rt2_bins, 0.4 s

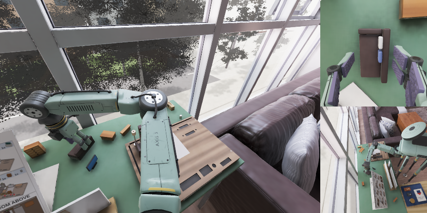R 615 346 59, 14 -4 -99, -28 -96 0, 72. Base. Head -4 37. Camera 243 -6 531, 80 -6 -60, -7 -100 0

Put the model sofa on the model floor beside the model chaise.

0 128 128 107 128 128 128 103 128 128 128 128 128
